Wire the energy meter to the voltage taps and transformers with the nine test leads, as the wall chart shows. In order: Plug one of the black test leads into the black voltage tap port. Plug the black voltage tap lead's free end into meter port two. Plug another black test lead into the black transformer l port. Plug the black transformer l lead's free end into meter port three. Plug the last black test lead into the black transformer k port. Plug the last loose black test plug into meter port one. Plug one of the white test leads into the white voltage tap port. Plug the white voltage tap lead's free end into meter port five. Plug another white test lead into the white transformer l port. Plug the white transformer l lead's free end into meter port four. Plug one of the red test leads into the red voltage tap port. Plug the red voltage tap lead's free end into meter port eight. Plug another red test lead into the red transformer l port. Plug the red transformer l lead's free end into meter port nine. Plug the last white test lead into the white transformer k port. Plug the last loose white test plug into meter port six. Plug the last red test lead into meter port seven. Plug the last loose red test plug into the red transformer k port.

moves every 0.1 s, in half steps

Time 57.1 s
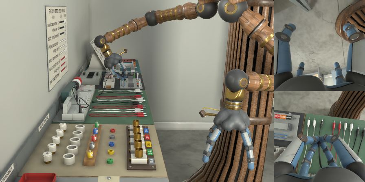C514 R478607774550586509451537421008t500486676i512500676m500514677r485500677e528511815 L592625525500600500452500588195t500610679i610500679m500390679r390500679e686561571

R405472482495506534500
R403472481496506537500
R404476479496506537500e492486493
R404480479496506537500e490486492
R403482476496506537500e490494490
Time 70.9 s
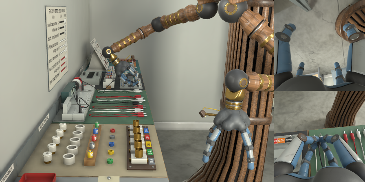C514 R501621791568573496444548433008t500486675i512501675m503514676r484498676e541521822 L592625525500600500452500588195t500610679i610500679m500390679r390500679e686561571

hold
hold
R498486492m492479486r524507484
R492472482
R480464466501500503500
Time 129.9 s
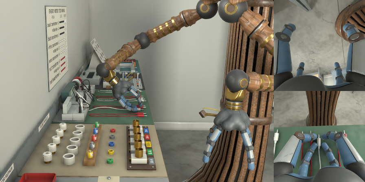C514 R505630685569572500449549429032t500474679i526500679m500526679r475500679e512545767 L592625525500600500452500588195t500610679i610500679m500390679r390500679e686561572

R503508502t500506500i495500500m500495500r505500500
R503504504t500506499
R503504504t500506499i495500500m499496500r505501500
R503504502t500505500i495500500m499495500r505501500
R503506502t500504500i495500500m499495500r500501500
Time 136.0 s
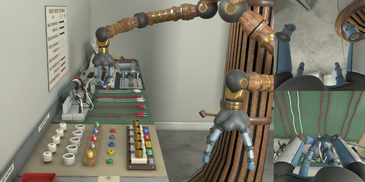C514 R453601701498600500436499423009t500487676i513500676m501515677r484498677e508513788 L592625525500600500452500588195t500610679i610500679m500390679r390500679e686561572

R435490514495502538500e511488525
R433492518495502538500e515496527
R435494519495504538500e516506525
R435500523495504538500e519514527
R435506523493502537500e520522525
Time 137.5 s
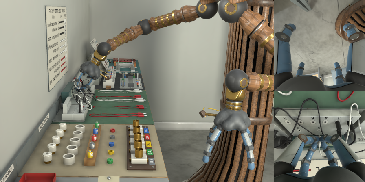C514 R418614711448585494444461427010t500486677i513500676m502515677r484498677e516525794 L592625525500600500452500588195t500610679i610500679m500390679r390500679e686561572

R502506501
R502510501
R503512499
R503510499500502500500
R502508501
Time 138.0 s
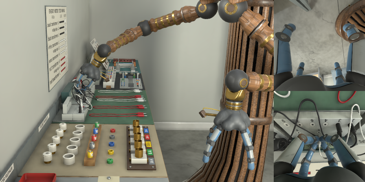C514 R418617711448585495444461427010t500486677i513500676m502515677r484498677e516526794 L592625525500600500452500588195t500610679i610500679m500390679r390500679e686561572

R501504503
R498502503
R496500503
R494498503t500510494i483500489m498481489r520502488
R491500504t500512493i480500488m498478487r523502486
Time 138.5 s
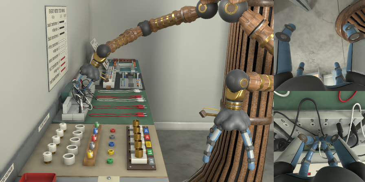C514 R417617711448585495443461427010t500486677i513499676m502515677r484498678e516527793 L592625525500600500452500588195t500610679i610500679m500390679r390500679e686561572

R491500504t500514491i477501485m498476484r525502483
R494500503t500515490i476501484m498475483r526502482
R493500505
R493500505t500515491r526502483
R498500503
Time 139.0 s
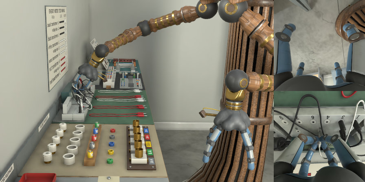C514 R415617712448585495444461427009t500487676i513500676m502515677r485498677e515527792 L592625525500600500452500588195t500610679i610500679m500390679r390500679e686561572

R506500501
R509500500
R510500499e501496503
R510500499
R512500500
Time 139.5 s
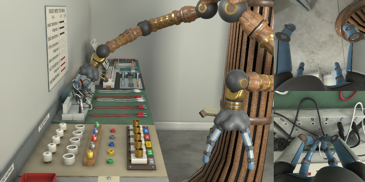C514 R416617711448585495444461427009t500487676i512500676m502515677r485498677e515526793 L592625525500600500452500588195t500610679i610500679m500390679r390500679e686561572

R512500500t500510494i484500490m498482489r519502489
R510500499i483500490
R507506499t500512492i480500487m498479487r522502486
R504510500t500514491i478500485m498476485r525502484
R502510501t500515491i477500484m498475484r526502483
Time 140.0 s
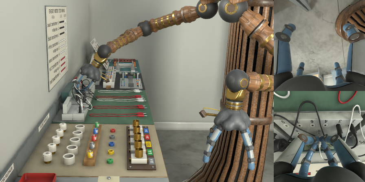C514 R418617711448585495444461427008t500487676i512500676m502515677r485498677e516527793 L592625525500600500452500588195t500610679i610500679m500390679r390500679e686561572

R501510503500500500500
hold
hold
R502498501500500500500
R502488501
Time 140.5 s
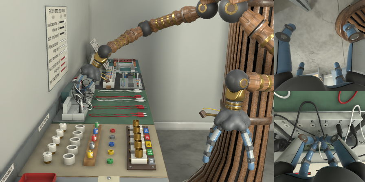C514 R418617711447585495444461427008t500487676i512500676m502515677r485498677e516527794 L592625525500600500452500588195t500610679i610500679m500390679r390500679e686561571

R497484501
R496484500t500510494i484500490m498482489r519502489
Rt500509495i484500491m498483490r518502490
hold
Rt500510494i484500490m498482490r519502489
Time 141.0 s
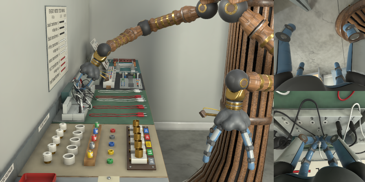C514 R417615711447585495444461427009t500486677i513500677m502515677r484498678e516526794 L592625525500600500452500588195t500610679i610500679m500390679r390500679e686561572

R501498503
hold
hold
R502500501502500492500
R502504501502500488500e481480480
R502506501502500492500t500511493i482500489m498481488r520502488
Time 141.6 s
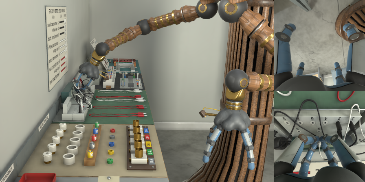C514 R417616711451587496442464427009t500486677i513500677m502515677r484498678e514524792 L592625525500600500452500588195t500610679i610500679m500390679r390500679e686561572

R503508502t500510494i483500490m498482489r519502489
R503510502
R501508503
R501506503t500511493i482500489m498481488r521502488
Rt500513492i480500487m498478486r523502486
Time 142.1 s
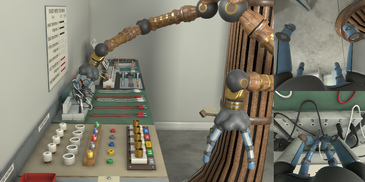C514 R417617711452588496442465427009t500486677i512500677m502515677r484498678e514524791 L592625525500600500452500588195t500610679i610500679m500390679r390500679e686561572

R502506501t500515491i477500485m498475484r526502484
Rt500515490i476500483m498474483r527502482
hold
R502496501
R503486502
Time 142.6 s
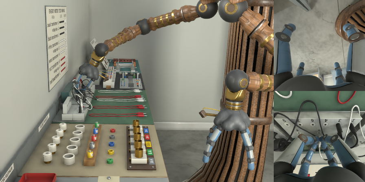C514 R417617711452588496442465427008t500487676i512500676m502515677r485498677e514524791 L592625525500600500452500588195t500610679i610500679m500390679r390500679e686561572

R505482503t500513492i479500487m498477486r524502485
R510484503t500509494i484500490m498482489r519502489
hold
hold
R502498501
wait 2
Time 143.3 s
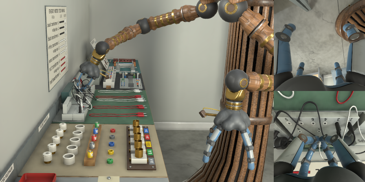C514 R419614711452588496442465427009t500486677i512500677m502515677r485497678e514523792 L592625525500600500452500588195t500610679i610500679m500390679r390500679e686561572

hold
R503502502499500490500
R502508501498500483500
R500510500500500488500t500511494i482500489m498481489r521503488
R502512501i484500490m498482490r519503489
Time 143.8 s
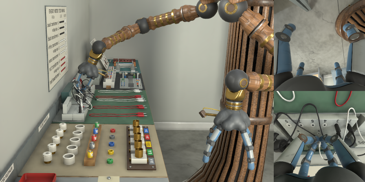C514 R419616711460591496439470427009t500486677i512499677m502515677r485497678e512522790 L592625525500600500452500588195t500610679i610500679m500390679r390500679e686561572

R503510502
R503508502t500510494m498482489
Rt500512493i481500488m498479487r522502487
Rt500514492i478500486m498476485r525502485
Rt500516490i476500483m498474482r527502482
